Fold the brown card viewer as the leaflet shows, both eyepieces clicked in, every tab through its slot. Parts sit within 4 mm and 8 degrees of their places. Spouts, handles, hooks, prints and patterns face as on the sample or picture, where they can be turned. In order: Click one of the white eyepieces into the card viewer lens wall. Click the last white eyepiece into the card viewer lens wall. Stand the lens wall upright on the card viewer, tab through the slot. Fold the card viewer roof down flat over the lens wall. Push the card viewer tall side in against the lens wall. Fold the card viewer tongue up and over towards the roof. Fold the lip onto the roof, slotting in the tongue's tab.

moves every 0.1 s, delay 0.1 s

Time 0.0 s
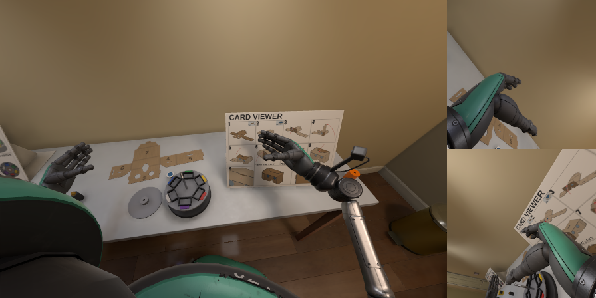C548 R532580328402483514511515598096t515488623i521606624m504606625r487607622l472604602e574606215 L394589326576485564564500424096t515512623i521394624m504394625r487393622l472396602e418588206

hold
Lm500502500
Li498500500m500519499r500511501l500502501
Li496500500m500544485r500542494l502524507
Li495500500m502554462r502563467l506554496
Lm502539457r503549448l507560468
Li498500500m502516471l504536455
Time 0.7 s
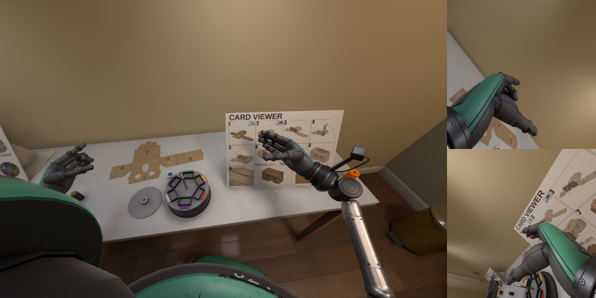C548 R532580328402483514511515598096t515488623i521606624m504606625r487607622l472604602e574606215 L394589326576484564564500424073t515512623i516396624m506453590r489458589l477452596e418588206

Ll501509466
Lm500501494l500499487
Li500501500m500500495r500499495l501499494
L509503509498503502500t500494502i500506502
L522508524494508505500t500489501i500511501e487502514
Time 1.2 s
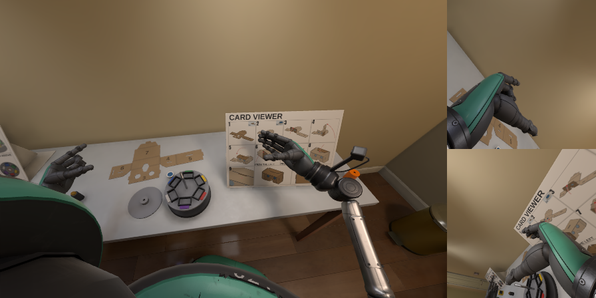C548 R532580328402483514511515598096t515488623i521606624m504606625r487607622l472604602e574606215 L396590327577486563563500423069t515511623i515397624m506457574r490460567l479461560e417588207

L532511535491511508500t500489501i500515501
L534512539490511509500t500489500i500511500
L535513538490512509500t500490500i500504500
L535513538490512509500t500496500i500503500
L535512538490511509500i499500500
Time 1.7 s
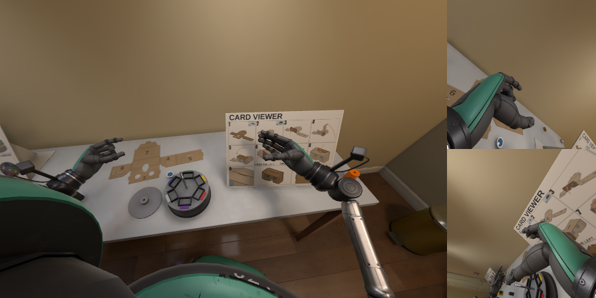C548 R532580328402483514511515598096t515488623i521606624m504606625r487607622l472604602e574606215 L414597345589507545546495411044t515494625i515412626m506457574r490460566l479461560e402585221

L535512538490511509500t500497500i500505500r500500499e463478543
L535512538490512508500t500498500i500502500r499500500e466475549
L535513538490512508500t500497500i500502500r499500500
L535512538490511509500t500491500i500508500m500500498r500499498l500500498
L535512539490511509500t499500500i500499500m500500501r501500500l500500501
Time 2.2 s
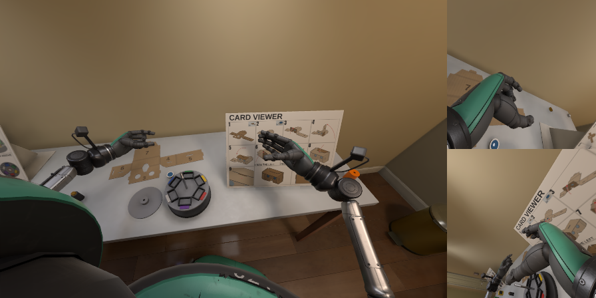C548 R532581328402483514511515598096t515488623i521606624m504606625r487607622l472604602e574606215 L433605364594526522527484405038t515490625i515417626m506457574r490460565l479461559e387574247

L533512537491510509500t500502500m500500501r500500501l500500501
L529511534491509509500r500500501l500500501
L523509528492508507500e512498543
L513504517e511504524
L506502505498501502500e505503508
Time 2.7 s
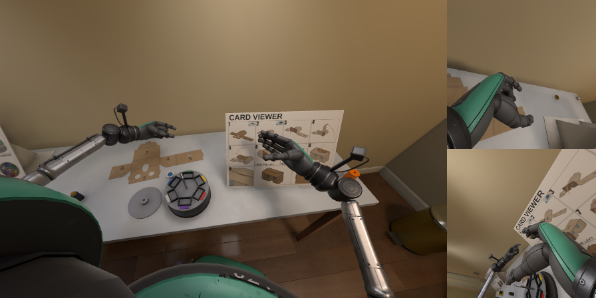C548 R532580328402483514511515598096t515488623i521606624m504606625r487607622l472604602e574606215 L446610378592539503514474405041t515492625i515414626m506457575r490460566l479461560e389569270

L501499500500500501500e500499501
hold
hold
R522498494497501497500 L496513485503502505500
R543496488495502494500 L491527468506504511500
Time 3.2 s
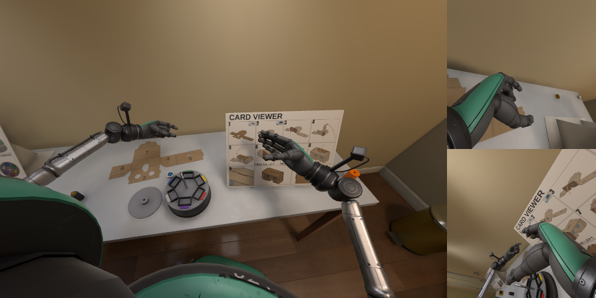C548 R535580327402484514512516598096t515488623i521606624m504606625r487607622l472604602e576605213 L446612377591542503514475404041t515492625i515414626m506457575r490460566l479461560e389570270

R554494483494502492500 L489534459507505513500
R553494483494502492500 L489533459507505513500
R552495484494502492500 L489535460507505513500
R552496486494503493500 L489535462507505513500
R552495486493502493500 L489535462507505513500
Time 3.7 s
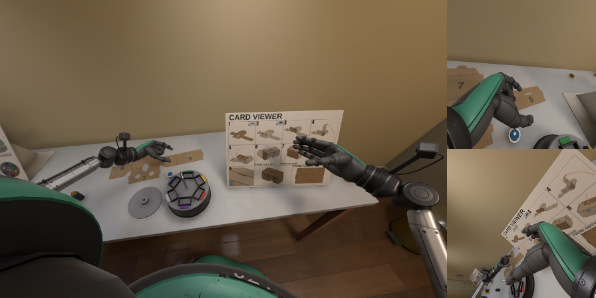C548 R563578320402500520520525595096t515488623i521606624m504606625r487607622l472604602e592598206 L439631356578562503510491401041t515492625i515414626m506457575r490460566l479461560e385571254

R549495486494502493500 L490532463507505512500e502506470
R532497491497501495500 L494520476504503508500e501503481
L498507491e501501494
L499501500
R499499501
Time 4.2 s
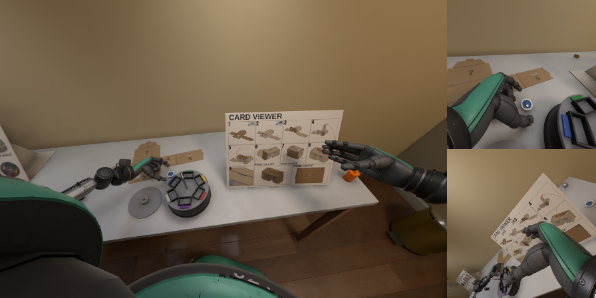C548 R577578316403508522523529593096t515488623i521606624m504606625r487607622l472604602e598593203 L436641346570571504506499400041t515492625i515414626m506457575r490460566l479461560e386573245

hold
hold
hold
L511496510500507500500
L522493520500514500500
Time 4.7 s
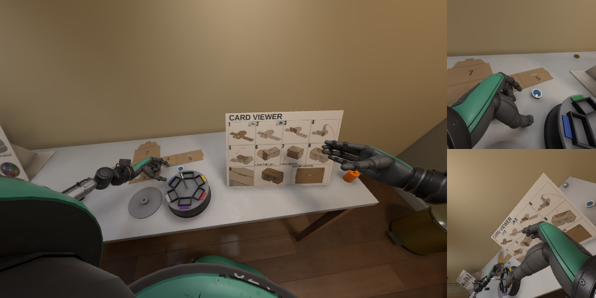C547 R577577316403508521523528593096t515488623i521606624m504606625r487607622l472604602e598593204 L437640347571571501503499400041t515492625i515414626m506457575r490460566l479461560e387573247

L525499524500518500500
L522508521500517500500
L515508512500510500500
hold
hold
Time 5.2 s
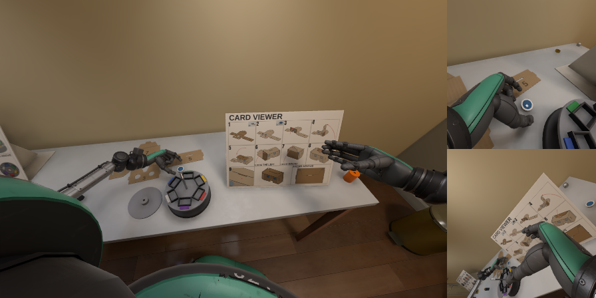C548 R577578316403508521523529593096t515488623i521606624m504606625r487607622l472604602e598593203 L447642354569571485481499402041t515492625i515414626m506457575r490460566l479461560e393580260

hold
hold
L500500501
L502502500t500495500i500504500
L505504499t500489500i500510500
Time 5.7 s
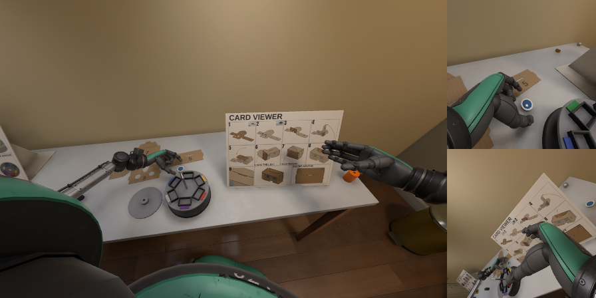C548 R577578316403508521523529593096t515488623i521606624m504606625r487607622l472604602e598593203 L447642355569571486481499402040t515491625i515415626m506457575r490460566l479461560e393580260

L506508498t500489500i500511500
L505510498t500490500i500512500
R500500500 L503510499t500491500i500513500
L500506500t499490500i500513500
Lt500489500i500507500
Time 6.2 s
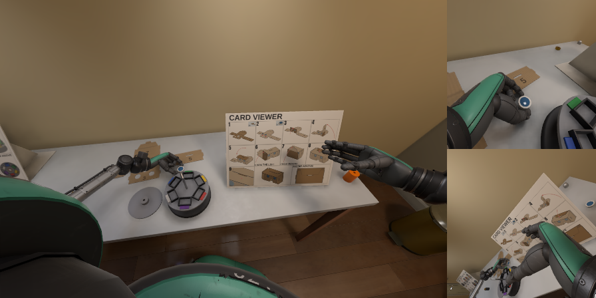C548 R577578316403508521523529593096t515488623i521606624m504606625r487607622l472604602e598593203 L449646354569571486481499402017t515477625i515432626m506457574r490460566l479461560e395582260

Lt500497498i500505498m500500499
Lt500492497i501510496m500500497r500500498l500500498
L500502500t501487496i502516495r500500497l501500497
Lm500500497r500500497
Lt501484496m500500497r500500497l501499497
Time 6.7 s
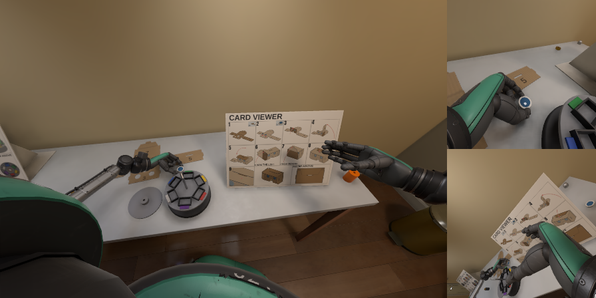C548 R577578316403508521523529593096t515488623i521606624m504606625r487607622l472604602e598593203 L449646354569571486481499402015t516476624i515435625m506456572r490460564l479461557e395583261

Lm500500497r500500497
Lm500500497r500500497l500500498
L500500499t501485496m500500497r500500497l500500498
L500497499
L499492499500499500500m500500497r500499497l500499498
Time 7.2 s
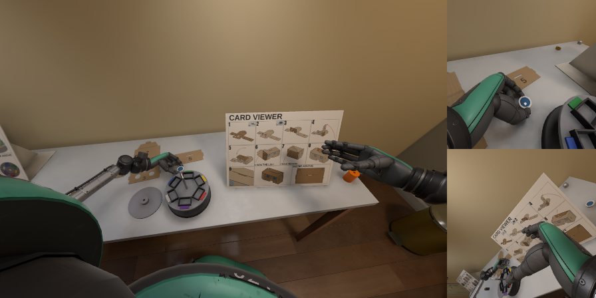C548 R577578316403508521523529593096t515488623i521606624m504606625r487607622l472604602e598593203 L449646354569571486481499402015t516475624i515434625m506456567r490460559l479460554e395582260

L497486499500496500500t500490498i502510497m500500497l500499498e488487496
L494481498500491500500t499494499i501507499
L491479496500486500500m500499499r499498500
L489479495500483500500t500493499m500499500
L487481495500481500500m500499501l500500501
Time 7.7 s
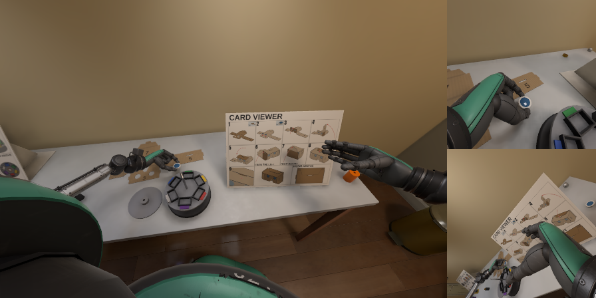C548 R577577316403508521523529593096t515488623i521606624m504606625r487607622l472604602e598593203 L445638353570571497497499400016t515476624i515434626m506456564r490458557l478459552e388575257

L486484496500482500500i501508498m500500501
L490489497500486499500t501491498i501510497e484431532
L494494497501488498500t501489498i501511497m500500499r500500499l500499499e493447531
L491499496500486499500t502488497i502512496e497471514
L484505493499483500500t502486497i502513496e498491498
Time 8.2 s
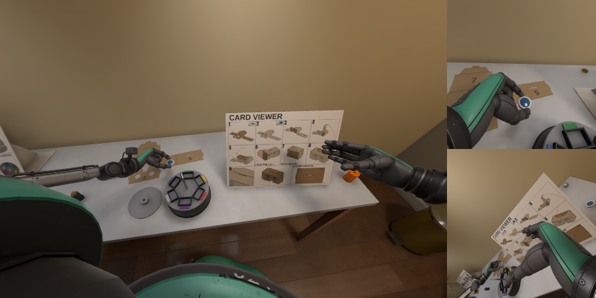C548 R577578316403508521523529593096t515488623i521606624m504606625r487607622l472604602e598593203 L439632352569570517525500403016t515476624i515435626m506455564r490457557l478458552e379546264

L479508491499482501500t501487497i502511497r500499499e498501491
L477509492500481501500t500492498i501507498e498505488
L477510493500481500500t500493499i501506499e498507487
L478510493500481500500m500500501r500501501l501501501e499508489
L478511493500481500500e500511489
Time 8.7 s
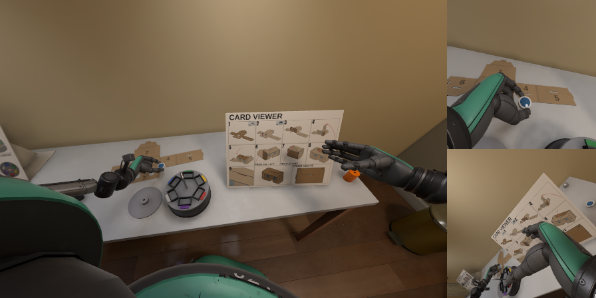C548 R577577316403508521523529593096t515488623i521606624m504606625r487607622l472604602e598593203 L427636349558570541558499419016t515476624i515434626m506455564r490457556l478458551e378546259

L478510493500481500500e500510490
L479510492500481500500e501509495
L479510492499481501500e501508497
L484508495500485501500e501508497
L492504498
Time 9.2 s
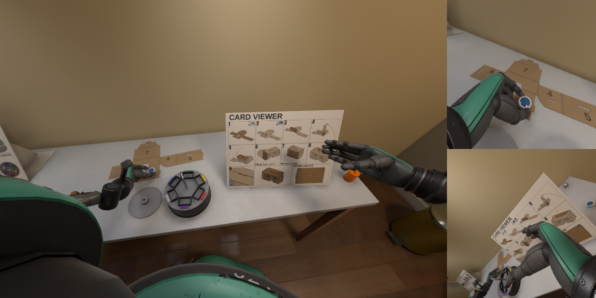C548 R577577316403508521523529593096t515488623i521606624m504606625r487607622l472604602e598593203 L416641346542571557581499441016t515476625i515434626m506455564r490458557l478459552e378551256

L498501500500498500500
hold
L500499500
hold
hold
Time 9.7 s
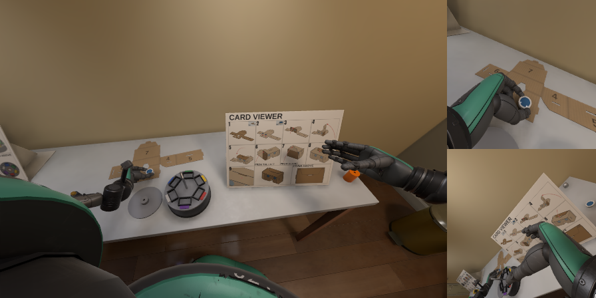C548 R577577316403508521523529593096t515488623i521606624m504606625r487607622l472604602e598593203 L415641346541571558582499443016t515476625i515434626m506455564r490458557l478459552e378551256

L498505502
L497509504
L498509505
L499507504
L498505502
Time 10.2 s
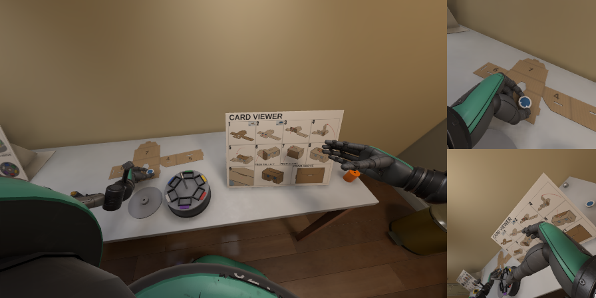C548 R577577316403508521523529593096t515488623i521606624m504606625r487607622l472604602e598593203 L415645348541571558582499443016t515476625i515434626m506455564r490458557l478459552e379554256

L499504502
Li501508498m500500501
Lt500491498i501509498
Lt500489497i501511497m500500499r500499499l500499499
Lt500487497i501512497
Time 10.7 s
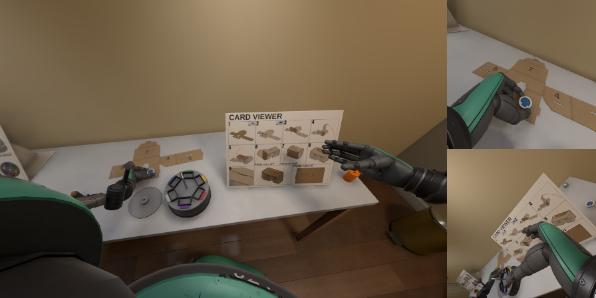C548 R577577316403508521523528593096t515488623i521606624m504606625r487607622l472604602e598593203 L415645349541570558582499443016t516476624i516434626m506455565r490458557l478459552e380556256

Lt500486497i501513496
Ri499500500m500493500r500499500 Lr500500499
Ri497500500m500467494r500480501l501492504 Lm500499499
Ri495500500m501445473r501448487l503463506
Rm502451457r502439457l507439486
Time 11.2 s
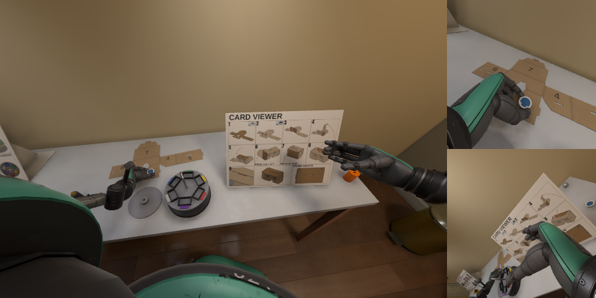C548 R577577316403508521523528593091t515488623i519606624m504582622r488592623l473598605e598593203 L415645349541570558582500443016t516476624i515435625m506455563r490457556l478458551e380557256

Ri497500500m502475462r502461448l506449460
Rm501493480r502488463l504476457
Rm500498493r501499489l500497476
Rm500499495r500500498l500500492
R502502501500500499500t500502501i500493502m500500496r500500497l500501495 Lt500490498i502509498
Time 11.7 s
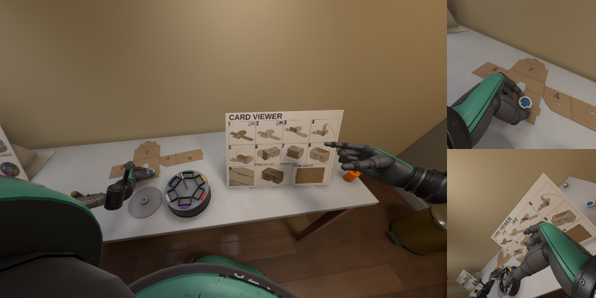C548 R577577316403508521523529593072t515488623i515605624m506543577r490540570l479539564e598593203 L415645349541570558582500443016t516476624i515435625m506455563r490457556l478458551e380557256

R516509504500500494500t500508501i500488501 L500502499t500497499i501503499
R531517506501499489500t500512501i500485501 L500500499t500501500i500499500
R540521507501498486500t500513501i500489500 L500496500499502500500t499501500i499499500
R541522508502498485500i500495500 L500492501500504500500t499502500i499498500
R540521507502499485500i500497500 L501486501500508500500t500502500i500498500
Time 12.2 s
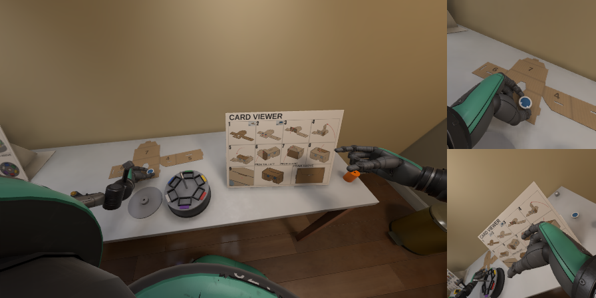C548 R592586318405526520526522594047t515503626i515587626m506544574r490540566l478539560e603590208 L414644349543571556580499440020t516478624i515433625m506455563r490457556l478458551e379553257

R539522507502499485500t500503498 L501485501500512500500t500504500i500496500
R539522507501498485500t500498500i500496500l500500499 L502488503499515501500t500502500i500495500m500501504r500502502l500501501
R540522507501498485500t500504501i500491500m500500498r500501498l501500498 L499492504499516501500t500499500m500501506r500501504l501502505
R540522507502499485500t500503500i500501500m501500500r500501500l501500500 L499495505500517501500m500500506r500503505l500501504
R539522507502499485500t500505500i500498500m500500499r500500499l501500500 L499497505500518501500m500500506r500501506l501502504
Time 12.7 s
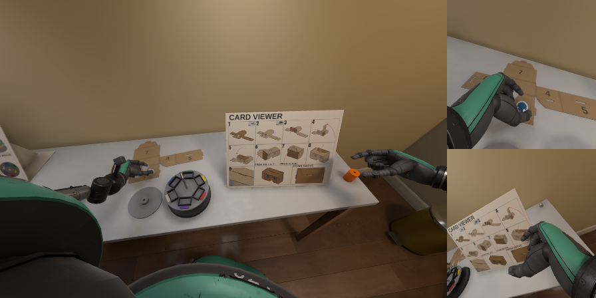C548 R611598322414547518527513595042t515505625i515581626m506544573r490540565l479539559e608586214 L415639349553572544565499424023t516480624i515427625m506456567r490459559l478460554e377547256

R538522507502499485500t500501499i500505500m500500501r500500501l500500501 L499498506500518501500m500501505l501502503
R539521507502499485500 L498498505499518501500t499500500m500501504r500499503l501501503
R539522507501499485500 L498498505499518501500r500500502
R536521506501499486500 L499498505499519501500r500500502
R523513504501499491500 L500499505499519501500l500500501
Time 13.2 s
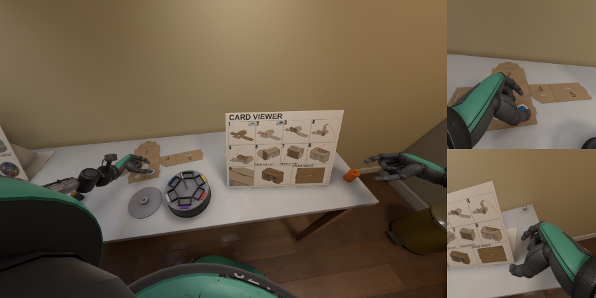C548 R632610325428567518527503596042t515508624i515586626m506544574r490541566l479539560e612581224 L414638352563574524536500407022t515479624i515427625m507457574r490460565l479461559e378554250

L500499505499518501500
L500498505499518501500
L500498505500518502500
R500500500 L501498505502514506500
L502499504504510510500e498493510
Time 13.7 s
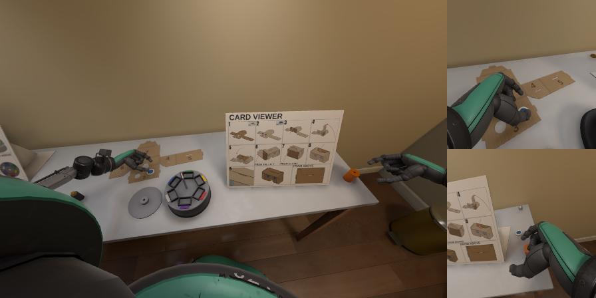C548 R636612326432571518526501596042t515507624i515586626m506544574r490541566l479540560e612580228 L415638354564577502502501400022t515479624i515427625m507457574r490460566l479461559e383566253

L503499504505507514500
L503500504507505516500
L503500504508504516500
L503500504507503515500
L502499503504502509500
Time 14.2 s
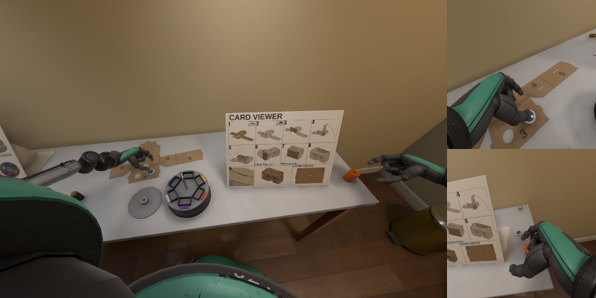C548 R636612326432571518526501596042t515507624i515586626m506544574r490541566l479540560e612580228 L415638356541591507491511401022t515479624i515427625m507457574r490460566l479461559e380557257

L501500501502501503500
hold
L500500499500500500500
hold
hold
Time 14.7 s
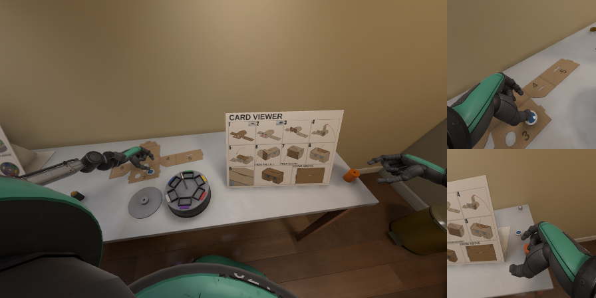C548 R636612326432571518526501596042t515507624i515586626m506544574r490541566l479539560e612580228 L415639356539592508490513401022t515479624i515427625m507457574r490460566l479461559e380556257

L499504500
L497509500
L497512500
L499512500
L499513500
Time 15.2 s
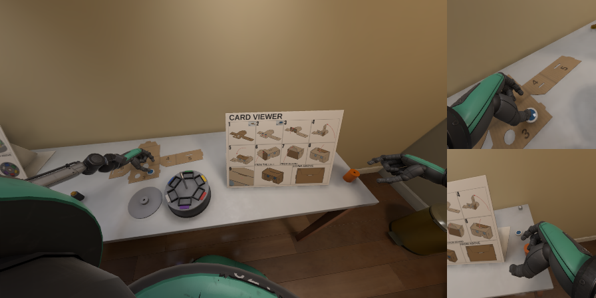C548 R636612326432571518526501596042t515507624i515586626m506544574r490541566l479540560e612580228 L415642357539592508490513401023t516480624i515427625m507457574r490460566l479461559e381561257

L500515498
L501516498
Lt497499500
Lt496500501
hold
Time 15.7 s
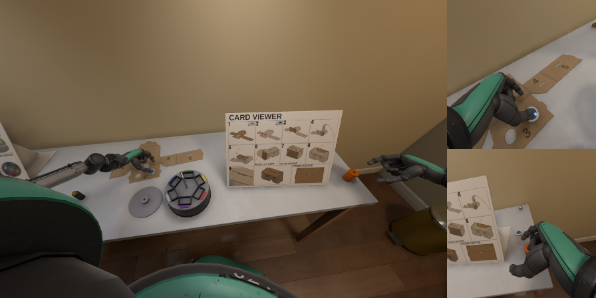C547 R636613326432571518526501596042t515507624i515586626m506544574r490541566l479540560e612580229 L414643358539592507490512401023t518480624i515427625m507457574r490460566l479461559e381561259

L502513498t495499501
L502504498t494498501e498496497
L502493498t494499501e495487497
L503483500t495500500e494484497
L505476501t499501500
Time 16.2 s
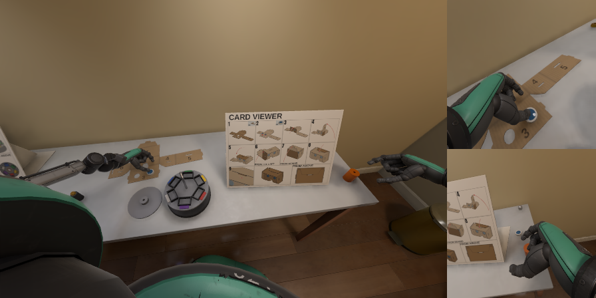C548 R636612326432571518526501596042t515507624i515586626m506544574r490541566l479540560e612580228 L414639356538592507490512401021t512478625i515427625m507457574r490460566l479461559e380556257

L508480500503500501500t502501500
L509485501504500502500t503501500e497488498
L510489501505500502500e498491500
L509490502505500503500e498488502
L510490502504500503500e498485504
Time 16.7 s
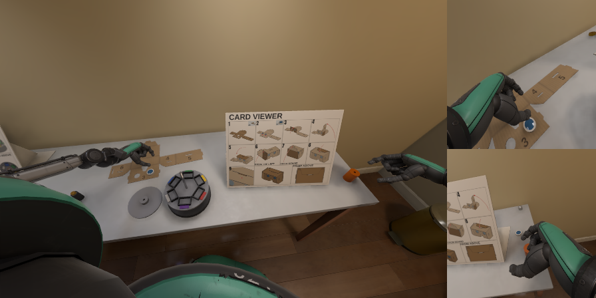C548 R636612326432571518526501596042t515507624i515586626m506544574r490541566l479540560e612580228 L418632357536593513490518402022t515479625i515427625m507457574r490460566l479461559e378550258

L512490501504500502500e498491502
R500500499 L514487500506500502500e500509489
L516482501508500504500e503530474
L518478503509499505500e509545469
L522476503510499506500e514548472
